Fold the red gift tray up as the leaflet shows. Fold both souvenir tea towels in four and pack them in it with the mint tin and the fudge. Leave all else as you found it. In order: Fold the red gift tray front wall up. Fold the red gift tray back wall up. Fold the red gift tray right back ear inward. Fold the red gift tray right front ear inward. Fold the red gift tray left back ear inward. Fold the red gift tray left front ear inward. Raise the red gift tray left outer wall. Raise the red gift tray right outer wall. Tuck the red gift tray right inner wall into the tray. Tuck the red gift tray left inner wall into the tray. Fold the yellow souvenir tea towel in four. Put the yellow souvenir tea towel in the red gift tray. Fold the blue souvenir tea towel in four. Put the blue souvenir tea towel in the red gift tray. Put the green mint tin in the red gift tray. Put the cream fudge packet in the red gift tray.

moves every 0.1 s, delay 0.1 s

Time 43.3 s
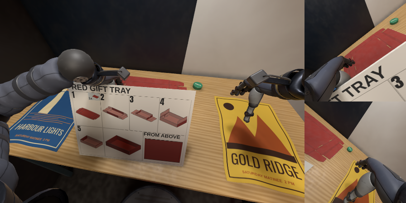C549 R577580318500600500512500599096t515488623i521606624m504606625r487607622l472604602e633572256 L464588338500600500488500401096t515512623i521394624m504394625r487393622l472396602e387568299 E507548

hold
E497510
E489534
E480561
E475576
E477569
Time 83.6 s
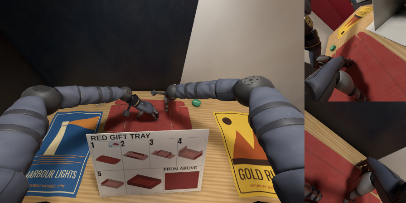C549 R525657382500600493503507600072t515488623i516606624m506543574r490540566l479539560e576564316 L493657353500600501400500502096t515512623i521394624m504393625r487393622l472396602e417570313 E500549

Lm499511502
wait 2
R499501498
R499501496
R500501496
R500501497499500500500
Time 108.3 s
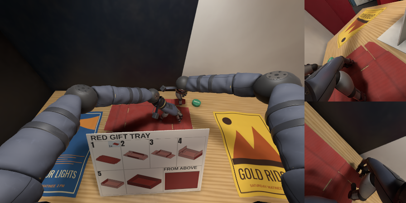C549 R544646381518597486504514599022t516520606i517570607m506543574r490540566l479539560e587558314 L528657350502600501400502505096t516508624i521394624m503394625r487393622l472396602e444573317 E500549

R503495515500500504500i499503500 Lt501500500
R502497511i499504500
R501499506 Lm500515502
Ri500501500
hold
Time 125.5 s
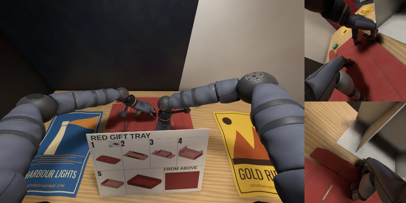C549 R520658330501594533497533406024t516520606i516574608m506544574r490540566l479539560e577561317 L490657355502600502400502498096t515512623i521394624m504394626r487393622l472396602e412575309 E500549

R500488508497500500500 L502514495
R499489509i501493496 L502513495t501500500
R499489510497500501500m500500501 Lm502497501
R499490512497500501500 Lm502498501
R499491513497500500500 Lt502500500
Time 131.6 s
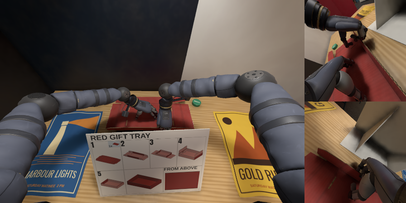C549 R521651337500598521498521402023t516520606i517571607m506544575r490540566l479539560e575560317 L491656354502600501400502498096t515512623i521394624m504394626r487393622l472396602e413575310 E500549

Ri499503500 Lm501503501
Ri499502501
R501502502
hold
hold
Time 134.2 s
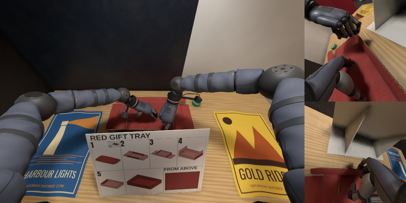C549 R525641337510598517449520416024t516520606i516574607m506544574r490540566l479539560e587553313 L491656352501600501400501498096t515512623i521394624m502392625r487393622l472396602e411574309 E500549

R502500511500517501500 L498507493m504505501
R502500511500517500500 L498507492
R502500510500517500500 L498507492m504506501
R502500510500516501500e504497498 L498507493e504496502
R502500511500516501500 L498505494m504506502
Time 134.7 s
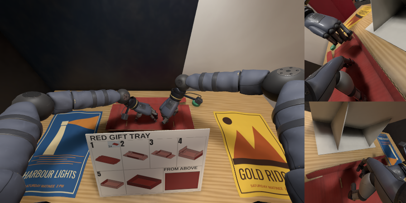C549 R526641343514598513426519436024t516520606i516574607m506544574r490540566l479539560e590554312 L491656349500600501400500498096t515512623i521394624m503392625r487393622l472396602e410573309 E500549

R502500511500517500500 L499503496
R502500510499517500500 L500501498
R502499511500517501500 L500499499
R502499511500517501500 L500498502
R502499510500516500500e502495500 L500497505
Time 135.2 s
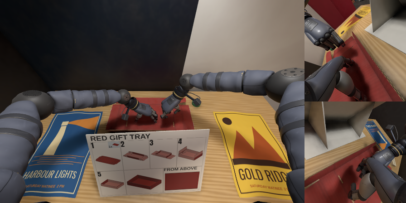C549 R528642349517598507408518465024t516520606i516574607m506544574r490540566l479539560e593554311 L491656348499600500400499499096t515512623i521394624m507396626r487393622l472396602e411572309 E500549

R502499510500516500500e501494500 L499496508500500501500m500501500
R501499511500516501500e502496499 L498495510500499501500m498497499
R502500511500517501500e502496499 L498495510m497496499
R502500510500517500500 L499496509500499500500m497496499
R501501511500516499500 L499498508
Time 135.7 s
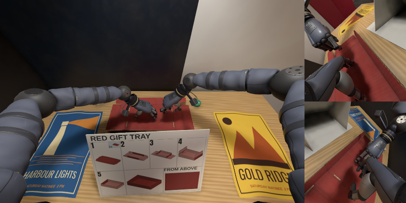C549 R528642354517599501402517492024t516520606i516574607m506544574r490540566l479539560e593552310 L491654352497600500400497498096t515512623i521394624m506396626r487393622l472396602e413571310 E500549

R498501512500516499500 L499499508
R497502513499516500500 L499501507
R497502512499516500500 L500502505
R497502512500516499500 L500502504
R497501513500516499500e493499503 L500502504
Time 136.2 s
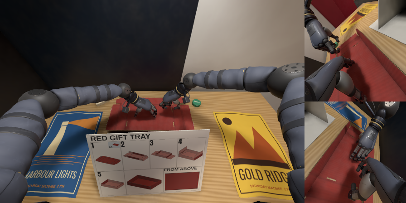C549 R528642360517598494404518522024t516520606i516574607m506544574r490540566l479539560e591551311 L490654356497600500400497498096t515512623i521394624m504394625r487393622l472396602e414572310 E500549

R497502512499516499500e495504502 L500502504
R497502512499516499500e495504502 L500502504
R498502513500516499500 L500502505
R498502513500515499500 L500503504
R497502512500516499500e493503503 L501504501
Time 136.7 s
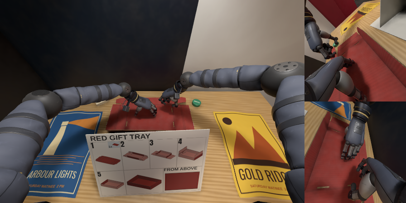C549 R526643367517598488415520549024t516520606i516574607m506544574r490540566l479539560e587551313 L490655359497600500400497498096t515512623i521394624m504394625r487393622l472396602e416574311 E500549

R497502512500516500500e495506502 L501504500
R498503512499516500500e492504503 L501504500
R498502513499516499500e489502504 L501505500
R497501513500516499500e489501504 L500506500
R497503512500516499500e491504503 L500508500
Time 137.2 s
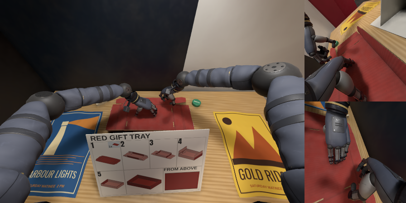C549 R525644374513598482434522572024t516520606i516574607m506544574r490540566l479539560e582552315 L491656360498600500400498498096t515512623i521394624m504395625r487393622l472396602e417575311 E500549

R498503513499516499500 L500509500m500498500
R498503513499516499500e489505503 L501511499m499497501e503503500
R499502514500516499500e490506502 L501512499e507500501
R498503514499516499500 L500513499
R498503515499516500500 Lm498495501
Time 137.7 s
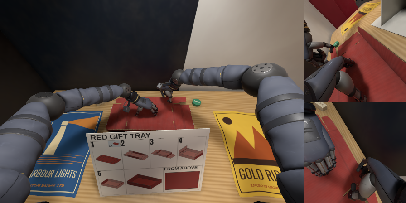C549 R524645380509597478459524588024t516520606i516574607m506544574r490540566l479539560e577555317 L492656360501600501400501497096t515512623i521394624m505397624r487393622l472396602e418576311 E500549

R498505514499516500500 Lm498494501
R499503515500516499500 Lm498493501
R499503514500515499500e486510503
R498503514499515499500e487514500 Lm497492502
R499504513499515499500e486514500 Lm497491502
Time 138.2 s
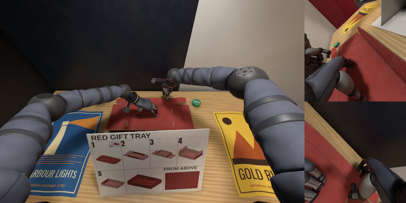C549 R522646387503597475487525596024t516520606i516574607m506544574r490540566l479539560e569559319 L492657361502600501400502498096t515512623i521394624m505397624r487393622l472396602e418577311 E500549

R499503509500510500500
R500503504500503500500 Lm496490500
R501502502 Lm496490500
Lm496489499
hold
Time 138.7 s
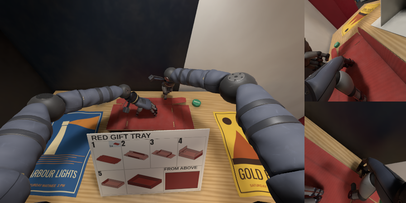C549 R521647390500597475501525597024t516520606i516574607m506544574r490540566l479539560e565563319 L492657361502600501400502498096t515512623i521394624m505396626r487393622l472396602e417577311 E500549

Lm496491499
R501502503
R502503503 Lm497495500
Lm497496500
Lm498497500
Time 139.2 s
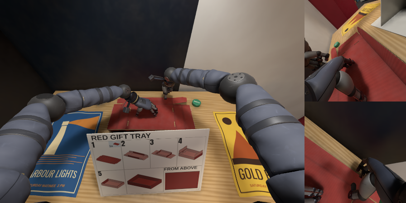C549 R522647390500597475501525597024t516520606i516574607m506544574r490540566l479539560e565563319 L492657361502600501400502498096t515512623i521394624m503390625r487393622l472396602e418577311 E500549

hold
Lm498498500
R503506504
R507514507501501500500 Lm498499501
R509521508502501500500 Lm499499501
R510523509502501500500 Lm499500501
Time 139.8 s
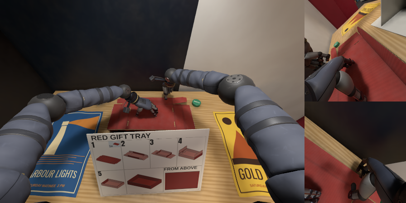C549 R523649391500597475501525597024t516520606i516574607m506544574r490540566l479539560e564565319 L492657361502600501400502498096t515512623i521394624m503391624r487393622l472396602e418577311 E500549

R508520507502500500500
R504515503 Lm499500502
R501512501 Lm499501502
R500511500
R500509499 Lt501499500m499501502
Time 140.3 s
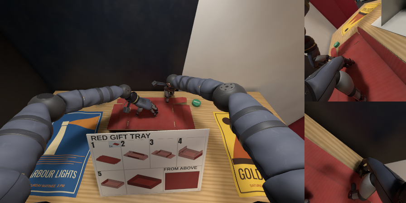C549 R526658393500598478501522598024t516520606i516574607m506544574r490540566l479539560e562572317 L492657361502600501400502498096t515513623i521394624m504391625r487393622l472396602e418577311 E500549

R500505496 Lm499502502
R501503494
R501501493 Lt500498500m499503502
R500498493
R500493495i500499500m500500501 L499512499t500498500
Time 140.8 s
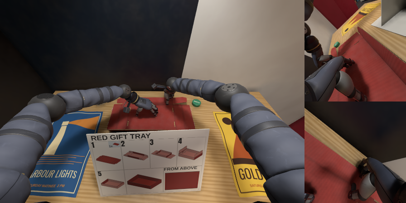C549 R526660390500598478502522598024t516520606i516574607m506544574r490540566l479539560e565571317 L492657361502600501400502498096t516512623i521394624m504392625r487393622l472396602e418577311 E500549

R500491495e512493500 L500512499t500497501m499503502
R501490494 L500512500t500496501
R501491493i501496499 Lm498503502
R500491492i501494499 Lm498503503
R500492491i501493498 L499513500m497503503
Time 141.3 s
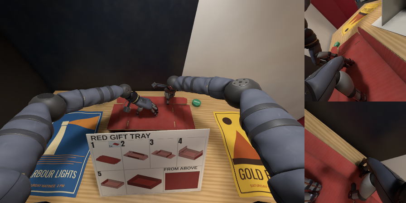C549 R526655387500598478502522598027t516520606i516579609m506544575r490540566l479539560e571566317 L492657361502600501400502498096t516509623i521394624m505393625r487393622l472396602e418577311 E500549

R499493490501500500500i501491498
R499495488i501490497 Lm496503502
R499496486501500500500i501489496 Lm495503502
R500499485i502488496
R499501484i502488497
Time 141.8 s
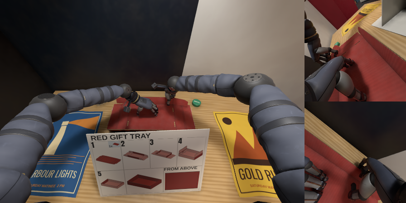C549 R526651381500598480502520598027t516520606i516578608m506544575r490540566l479539560e576562317 L493657361502600501400502498096t516508623i521394624m506394626r487393622l472396602e418577311 E500549

R499502487i502488497 Lm495502502
R499503493
L498513500
Ri501488496 Lm494502501
Ri502488496
Ri502487496
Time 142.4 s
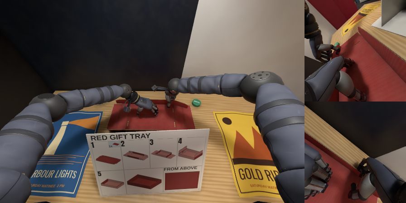C549 R526651377500598480502520598025t516520606i516576608m506544575r490540566l479539560e579560316 L493657361502600501400502499096t515508623i521394624m505394625r487393622l472396602e418577311 E500549

hold
R499504498i502486496 L498513501499498505500m494502502
R499505504500500500500 L498512501
R500506509501500500500e494503501
R500505512502500500500e492502502 L498511500
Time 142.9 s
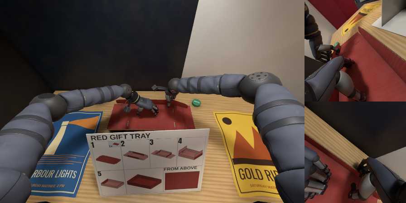C549 R526651379500598481502519598022t516520606i517570607m506543574r490540566l479539560e578561316 L493657361502600501400502498096t515508623i521394624m503393625r487393622l472396602e418577311 E500549

R503506514
R512507516i500496498 L499510500
R522508515i500499499 Lt501499500m497503502
R528507508500501501500i499501500 Lm498504502
R531505502i499503501 L499509500
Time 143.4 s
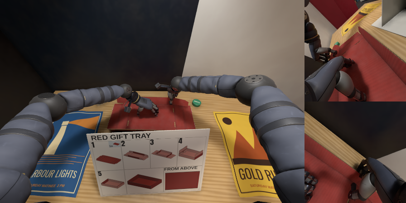C549 R533653386500598483503517598020t516520606i518567605m506543574r490540566l479539560e579563316 L493657361501600501400501498096t516507623i521394624m502393625r487393622l472396602e419577311 E500549

R532503499500500500500i499503501 L499509500t500503500m499504502
R532502498i499504501e522495493 L499508500t499505500
R534501496i499504501e523492492
R532501495 L499508499m500504502
R520501497i499503501 Lt500501500m500504501
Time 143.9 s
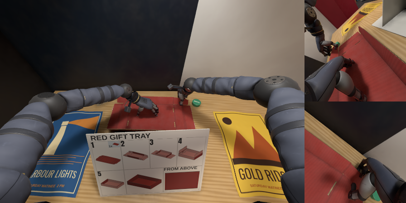C549 R549654384500599483503517598023t516520606i517572607m506544575r490540566l479539560e588562313 L493656360501600501400501497096t515512623i521394624m502393626r487393622l472396602e418576311 E500549

hold
R500501501i500501500 Lm501503501
hold
Lm501503501
R502499496 Lm501504501
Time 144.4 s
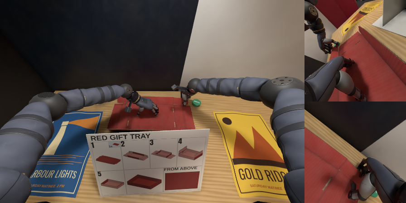C549 R552654383500599483503517598024t516520606i516574607m506544575r490540566l479539560e592561311 L493657360501600501400501497096t515512623i521394624m503393625r487393622l472396602e419576311 E500549

R505496490500501500500
R504493485 Lm502504502
R500491481m500500499
R493489481
R486489483
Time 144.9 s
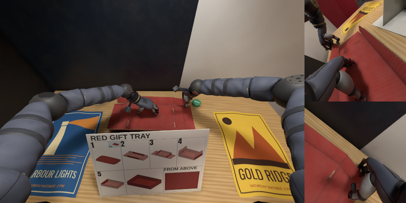C549 R552650376500599483503517599025t516520606i516575608m506544574r490540566l479539560e598557308 L493657361500600501400500497096t515512623i521394624m504393625r487393622l472396602e418576311 E500549

R480489486i500498500e499490501
R477490489m500500501e492491505
R474493493
R472496496 Lm501505502
R471500500
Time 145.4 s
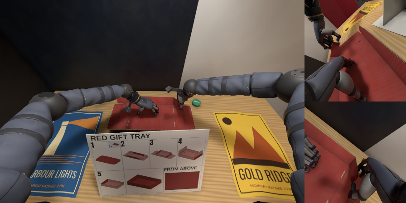C549 R541644370500599483504517598024t516520606i516574608m506543574r490540566l479539560e596553309 L493656361500600501400500497096t515512623i521394624m504393625r487393622l472396602e418576311 E500549

R472503504
R474507508
R476509512e474507510
R480512514
R485512515
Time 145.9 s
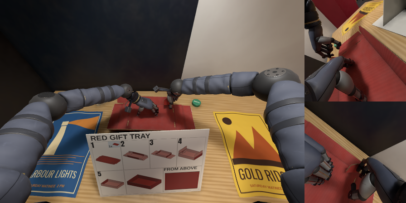C549 R526647373500598483503517598024t516520606i516573608m506544574r490540566l479539560e585556314 L493657361500600501400500497096t515512623i521394624m504393625r487393622l472396602e418576311 E500549

R491509510
R497504505 Lm502505501
hold
Ri500501499
Lm501506501
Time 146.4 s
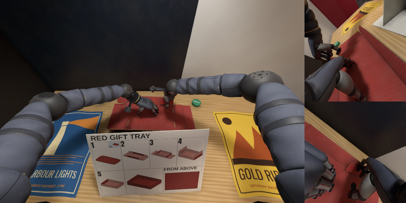C549 R523650376499599483503517598024t516520606i517573608m506544574r490540566l479539560e579560316 L493657361500600501400500496096t515512623i521394624m504393625r487393622l472396602e418576311 E500549

Ri500501500
Lm501506502
R499500499i500501501
hold
hold
R502499500
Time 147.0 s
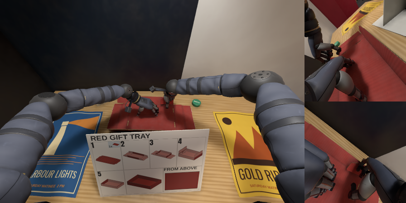C549 R523650376499599483503517598024t516520606i517574608m506544574r490540566l479539560e579559316 L493657361500600501400500496096t515512623i521394624m504393625r487393622l472396602e418576311 E500549

R510492492
R521485483
R532486483e533484489
R539492488e534487487
R542499498e530494486
